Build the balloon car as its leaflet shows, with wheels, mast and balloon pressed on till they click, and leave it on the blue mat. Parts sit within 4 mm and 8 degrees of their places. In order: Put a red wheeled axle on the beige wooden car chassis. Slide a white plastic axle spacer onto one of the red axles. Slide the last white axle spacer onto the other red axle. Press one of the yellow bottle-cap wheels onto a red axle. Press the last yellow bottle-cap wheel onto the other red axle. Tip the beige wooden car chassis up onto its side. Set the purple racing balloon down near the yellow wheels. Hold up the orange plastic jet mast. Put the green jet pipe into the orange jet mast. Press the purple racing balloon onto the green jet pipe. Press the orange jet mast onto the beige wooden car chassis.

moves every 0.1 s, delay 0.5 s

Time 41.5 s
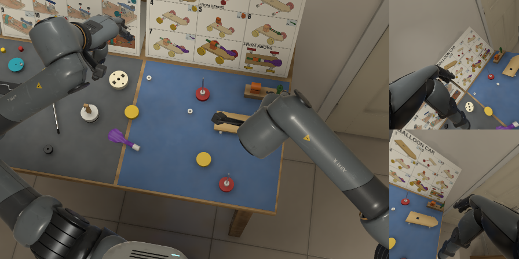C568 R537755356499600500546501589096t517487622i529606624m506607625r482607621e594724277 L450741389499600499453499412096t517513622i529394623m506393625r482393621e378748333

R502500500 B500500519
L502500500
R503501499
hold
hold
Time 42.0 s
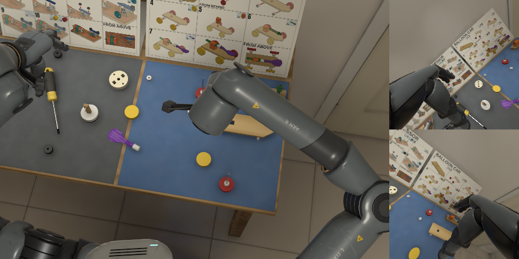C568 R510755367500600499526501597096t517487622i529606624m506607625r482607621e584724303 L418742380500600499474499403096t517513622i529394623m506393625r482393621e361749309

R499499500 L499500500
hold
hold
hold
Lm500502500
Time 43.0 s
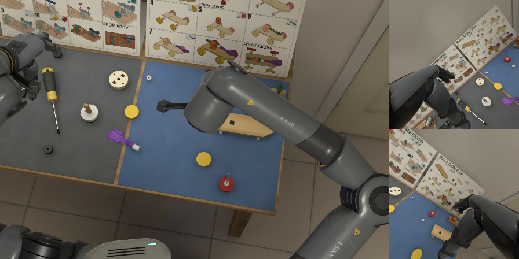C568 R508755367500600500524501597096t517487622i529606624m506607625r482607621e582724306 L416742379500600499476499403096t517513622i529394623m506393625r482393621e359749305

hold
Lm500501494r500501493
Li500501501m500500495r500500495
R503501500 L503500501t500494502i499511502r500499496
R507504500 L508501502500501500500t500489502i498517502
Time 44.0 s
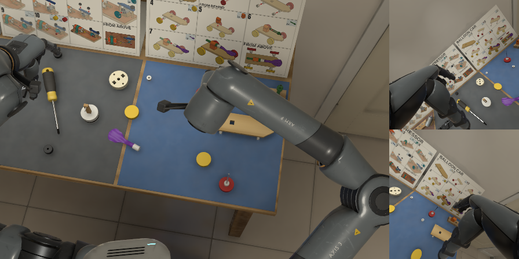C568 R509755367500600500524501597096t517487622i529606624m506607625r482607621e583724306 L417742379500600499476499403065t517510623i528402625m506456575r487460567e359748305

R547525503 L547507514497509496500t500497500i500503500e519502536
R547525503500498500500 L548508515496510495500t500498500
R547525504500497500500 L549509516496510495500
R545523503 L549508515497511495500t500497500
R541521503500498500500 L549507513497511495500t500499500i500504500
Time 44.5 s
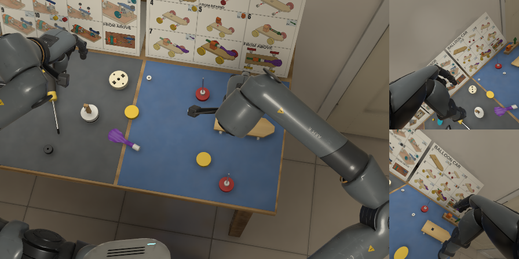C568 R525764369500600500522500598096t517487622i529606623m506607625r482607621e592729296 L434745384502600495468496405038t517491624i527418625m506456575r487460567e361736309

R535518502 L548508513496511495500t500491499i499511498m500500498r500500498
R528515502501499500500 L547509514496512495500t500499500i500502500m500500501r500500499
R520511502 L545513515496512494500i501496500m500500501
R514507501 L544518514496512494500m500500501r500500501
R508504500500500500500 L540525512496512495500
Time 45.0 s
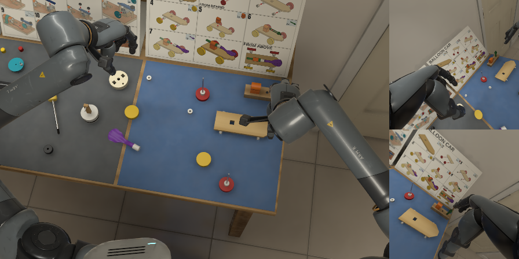C568 R550777371500600500518500598096t517487622i529606623m506607625r482607621e602733278 L460749392508599487450492414034t517488624i527421625m506456575r487460567e375742330

L537531511496511495500
L532537510496511495500
L527541509496511495500
L521545508497510495500
L517548507497510495500
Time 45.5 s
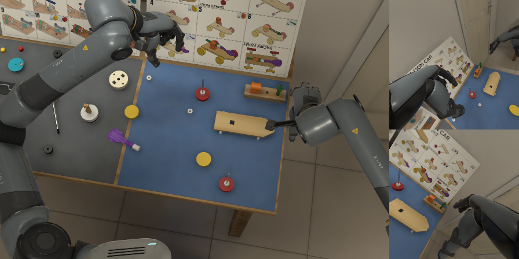C568 R563784372500600501516499599096t517487622i529606623m506607625r482607621e605734270 L485756399513596475431491428032t517487624i526421625m506456575r487460566e395748345

L513549505497509495500
L510550504497508496500
L507549503497508497500
L505546502497507497500
L503539501498505498500
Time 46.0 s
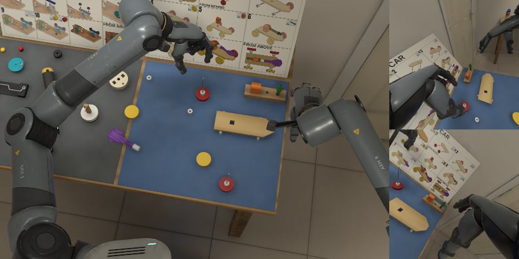C568 R563784372500600500516500599096t517487622i529606623m506607625r482607621e605735270 L500778403514593465417492444032t517487624i526421625m506456575r487459567e409757349

L501531501499503499500e507507497
L500522500500501499500e503504499
L499515500
L500508500
L500503500
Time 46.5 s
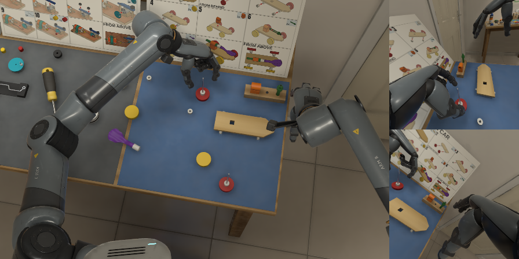C568 R563784372500600500516500599096t517487622i529606623m506607625r482607621e605735270 L505804405514589457409495458032t517487624i526421625m506456575r487459567e419767348

hold
hold
hold
L500501500
L499503500
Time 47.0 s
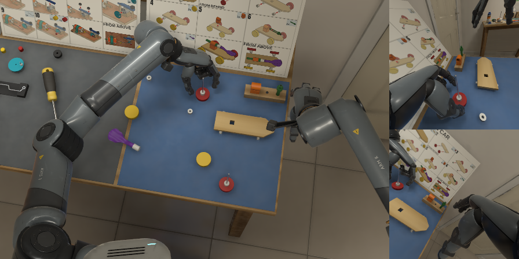C568 R563784372500600500516500599096t517487622i529606623m506607625r482607621e605734270 L505813405515589456409495460032t517487624i526421625m506456575r487459567e421770347

L499505500
L499505500
L500505499
L500505499
L499505499
L499504500
L500504500
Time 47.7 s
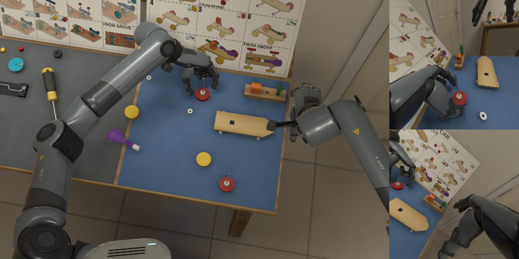C568 R563784372500600500516500599096t517487622i529606623m506607625r482607621e605734270 L504815405515589457409495460032t517487624i526421625m506456575r487459567e421770346

L500504500
L500504500
L500503500
L500503500
hold
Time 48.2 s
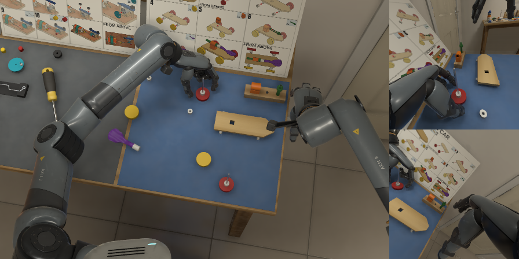C568 R563784372500600500516500599096t517487622i529606623m506607625r482607621e605734270 L504818405515589456409495460032t517487624i526421625m506456575r487459567e422771346

L500502500
L500500500
Lt499500500
hold
hold
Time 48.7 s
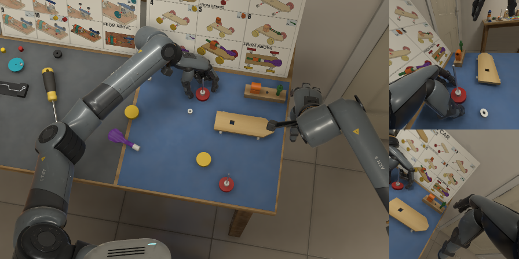C568 R563784372500600500516500599096t517487622i529606623m506607625r482607621e605734270 L504819405515589456409495460032t517487624i526421625m506456575r487459567e422772346

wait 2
Lt500496500i500504500
Lt500495500i500505500
hold
Lt500496500i500505500
Lt500496500i500504500
Lt500496500i500504500
Lt499495500i499504500
Lt499499500i500499500
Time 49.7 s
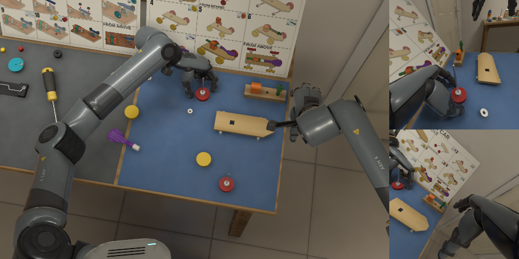C568 R563784372500600500516500599096t517487622i529606623m506607625r482607621e605734270 L504819405515589456409495460028t517485624i526425625m506456575r487459567e422772346

Lt500496499i500503499m500500499r500500499
Lt500492498i499507498m500500497r500500497
Lt500493499
Lt500496500i500504500m500500497r500500497
Lm500500497r500500497
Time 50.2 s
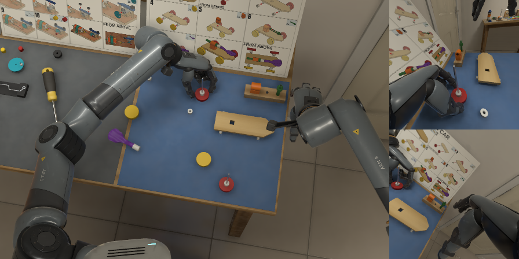C568 R563784372500600500516500599096t517487622i529606623m506607625r482607621e605734270 L504819405515589456409495460023t517482624i526429625m506456575r487459567e422772346

Lm500500497
Lr500499498
hold
Rr500497501
Rr502477499
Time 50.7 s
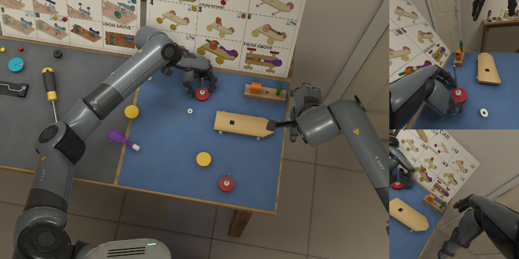C568 R563784372500600500516500599096t517487622i529606623m506607625r482607621e605734270 L504819405515589457409495460021t517480624i526429625m506456571r487459563e422772346

Rr505443481
Rr504440456
Rr502461451
hold
hold
Rr500500494
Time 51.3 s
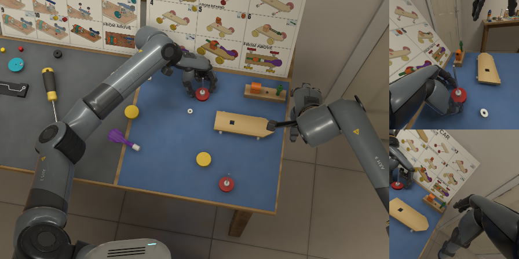C568 R563784372500600500516500599096t517487622i529606623m506607625r483591622e605734270 L504819405515589456409495460021t517480624i526429625m506456569r487458561e422772346

R499500499t500504501i500497501m500496500 L500499499
R497500496500502500500t500509502i499491501m500491500 L500495499t501496499i499505499m500500499
R494500492500505500500t500511501i499489501m500488500 L501489498500502500500t501497499i499504499
R491499487500508500500i499495500m500495500 L504485492500505500500
R487499483500513500500t500503500i500499500 L509485483500509500500
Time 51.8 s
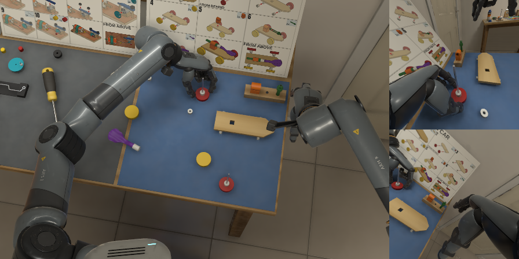C568 R563784372500600500516500599096t517487622i529606623m506607625r487539570e605734270 L504819405514589456409495460021t517480624i526429625m506456569r487458561e422772346

R484500479500518500500i500499500m500498500 L513489475500515500500t501496500
R482500477500522500500 L516493470500521500500
R482500476499525500500t500501500 L517497469500524500500
R482500476499527500500 L517498469500526500500
R482500476499527500500 L517498470500527500500
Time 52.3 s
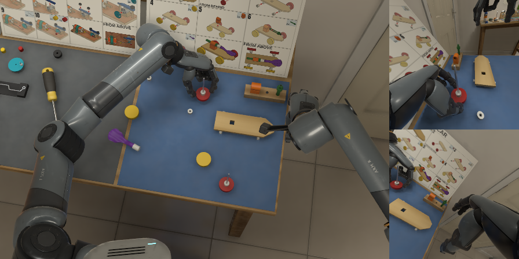C568 R560784368500600500525500597081t517499623i528596625m506597625r487540567e605734269 L505815402512589456407495464022t517481623i526430625m506456568r487458561e422771346

R482500476500526499500 L517498469500527500500t501495499
R483500477499523499500e489500527 L516499468500526500500
R484499479499519500500e488491523 L516500468500525500500t501496499
R486500482499515500500e490489518 L515501470500522500500
R488500484499511500500e493491513 L514502472500518500500
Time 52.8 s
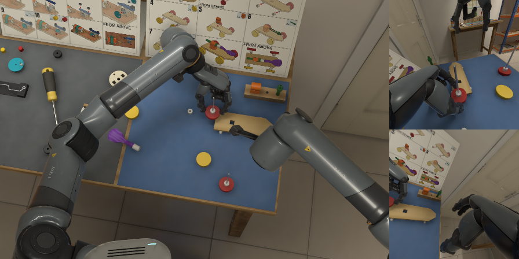C568 R550784355499600501565500576079t517499624i528594625m506595625r487540567e603733275 L513812386493589455400496506022t517481624i526430625m506456568r487458561e430769347

R491500489499506500500e494492509 L512504477500514500500e516493498
R495500493499503500500e496494506 L509507483500509501500e511492499
R498500497 L505508491500504500500e507497500
R499500499 L501508497
L500505500500500500500
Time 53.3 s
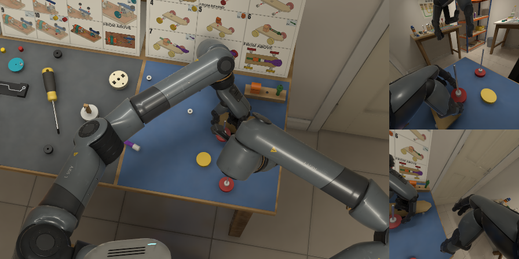C568 R542784344500600501588500548079t517499624i528594625m506595625r487540567e598732287 L521812370475589462413496549022t517481623i526429625m506456568r487458561e446766346

hold
hold
hold
L500501500499500500500
L500502501
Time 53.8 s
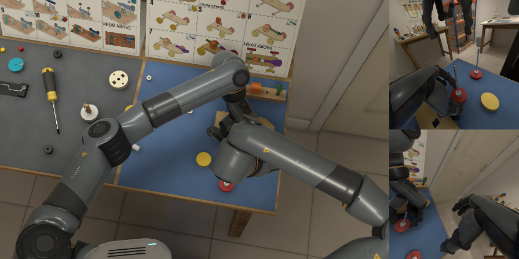C568 R540784341500600500590500544079t517499624i528594625m506595625r487540567e596729290 L525816364470589466420496559022t518481623i526429625m506456568r487458561e451765345

L500502500499500500500
L500503500498500500500
L500503500
L500503501
L500503500
L500503500
